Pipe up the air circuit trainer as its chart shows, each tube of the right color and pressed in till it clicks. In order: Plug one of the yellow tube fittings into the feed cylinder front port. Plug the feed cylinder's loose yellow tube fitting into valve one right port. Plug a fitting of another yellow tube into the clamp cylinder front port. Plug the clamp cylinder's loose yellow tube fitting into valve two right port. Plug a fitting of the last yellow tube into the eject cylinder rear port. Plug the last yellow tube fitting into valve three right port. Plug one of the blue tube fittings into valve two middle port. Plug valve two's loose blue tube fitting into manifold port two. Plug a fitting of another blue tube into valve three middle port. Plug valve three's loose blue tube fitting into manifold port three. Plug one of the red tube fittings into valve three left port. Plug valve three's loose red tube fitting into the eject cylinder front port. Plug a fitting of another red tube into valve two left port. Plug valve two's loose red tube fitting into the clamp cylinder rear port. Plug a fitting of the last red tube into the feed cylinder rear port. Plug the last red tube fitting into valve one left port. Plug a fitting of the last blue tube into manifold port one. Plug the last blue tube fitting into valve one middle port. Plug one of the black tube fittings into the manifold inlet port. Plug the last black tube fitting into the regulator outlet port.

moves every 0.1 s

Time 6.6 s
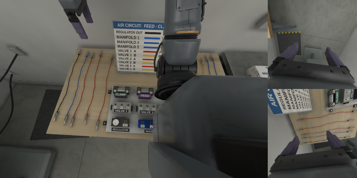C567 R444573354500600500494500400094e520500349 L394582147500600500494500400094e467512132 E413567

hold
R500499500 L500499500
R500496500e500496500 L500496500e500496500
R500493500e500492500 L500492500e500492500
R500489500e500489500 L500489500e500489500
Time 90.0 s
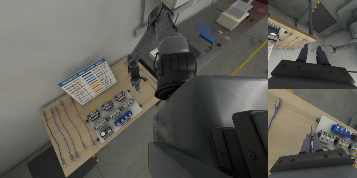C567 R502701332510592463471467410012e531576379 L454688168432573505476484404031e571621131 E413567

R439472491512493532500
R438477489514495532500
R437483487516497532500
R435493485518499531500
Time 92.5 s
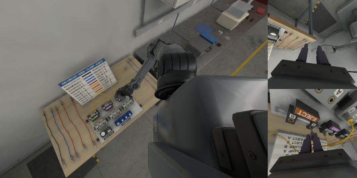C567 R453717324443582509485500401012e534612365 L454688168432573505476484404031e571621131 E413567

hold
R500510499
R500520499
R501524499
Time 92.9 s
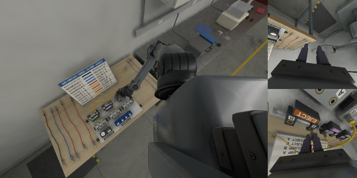C567 R453719323442581509485500401013e534615363 L454688168432573505476484404031e570621131 E413567

R502530500
R501524499
R501521499
hold
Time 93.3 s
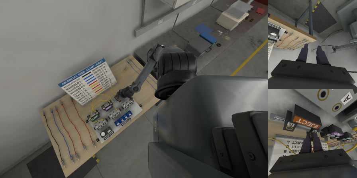C567 R453724323441580509485500401013e535618360 L454688168432573505476484404031e570621131 E413567

hold
R500500498500500500500
hold
hold
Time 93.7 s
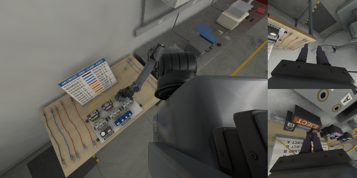C567 R453724324441580509485500401013e535618361 L454688168432573505476484404031e570621131 E413567

hold
hold
R498500498
R498499498
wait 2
R498499498499500500518
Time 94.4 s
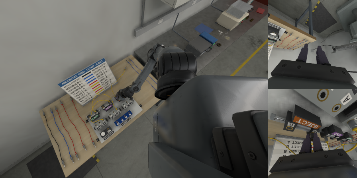C567 R453724323441580509485500401013e535618360 L454688168432573505476484404031e571621131 E413567

hold
hold
hold
L500501500
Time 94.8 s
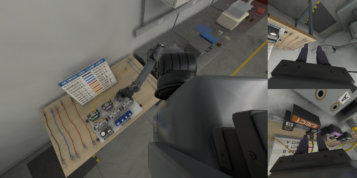C567 R453724323441580509485500401031e535618361 L454688168432573505476484404031e571621131 E413567

hold
R506489499
R516470498
R519462503503496498500
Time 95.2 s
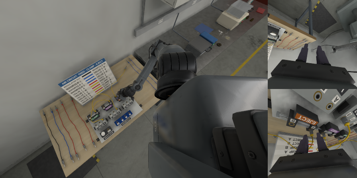C567 R457715322441581509485500401031e536613364 L454688168432573505476484404031e570621131 E413567

R511467512509490493500
R504473522515484489500
R504474531519479486500
R506477539521476483500
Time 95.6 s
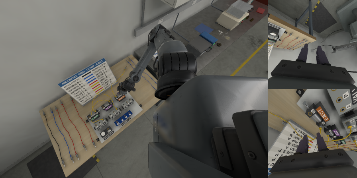C567 R460705331451586513508520402031e533597373 L454688168432573505476484404031e570621131 E413567

R506482546522476482500
R506490551522477482500
R507499556522478480500
R506508558521480479500
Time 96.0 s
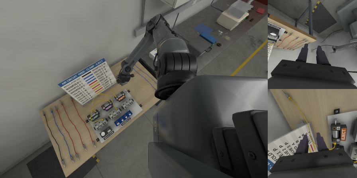C567 R463700356472591531554542427031e529587377 L454688168432573505476484404031e570621131 E413567

R506516557521481477500
R506523556520482475500
R504527554519484474500
R503530550519485472500
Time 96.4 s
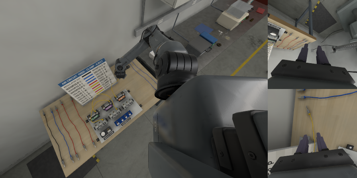C567 R466710381494585553584532457031e524598373 L454688168432573505476484404031e570621131 E413567

R503532545517486471500
R502529537515488472500e465536473
R502524529512491475500
R499519519508494483500
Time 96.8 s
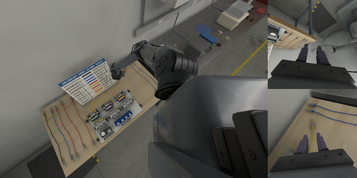C567 R467721396516571569597503475031e510613362 L454688168432573505476484404031e571621131 E413567

R500517511504497493500
R501513507
R501509504
R499505502500500500500
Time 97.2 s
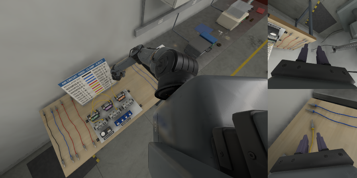C567 R467726399517569571597500477031e506617358 L454688168432573505476484404031e570621131 E413567

hold
R500500500
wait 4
R501500500
hold
hold
hold
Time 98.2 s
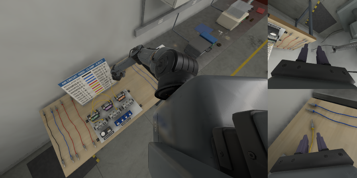C567 R467727399517569571597500477031e506617357 L454688168432573505476484404031e570621131 E413567

R507508520508500498500
R513515538514500497500
R510518533510500498500
R504517521
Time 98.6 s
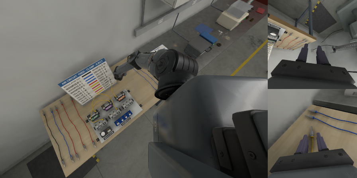C567 R471732410519558579597500477031e501623349 L454688168432573505476484404031e570621131 E413567

R501514511501499500500
R500509505
hold
hold
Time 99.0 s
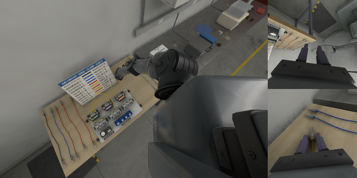C567 R471736413519558580597500477031e498628342 L454688168432573505476484404031e570621131 E413567

R500500501
R500501500500500500469
hold
hold
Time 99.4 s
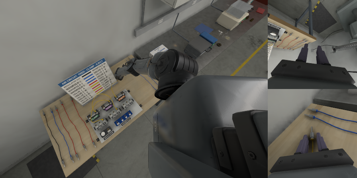C567 R471736413519558580597500477031e498628342 L454688168432573505476484404031e570621131 E413567

hold
hold
hold
hold
hold
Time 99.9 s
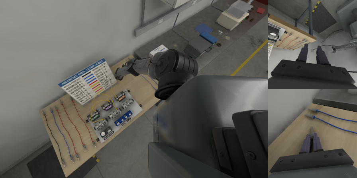C567 R471736413519558580597500477012e498628342 L454688168432573505476484404031e570621131 E413567

R500488500
R500477499500500501500
R501474495498499506500e521469542
R502478485496498512500e525467540
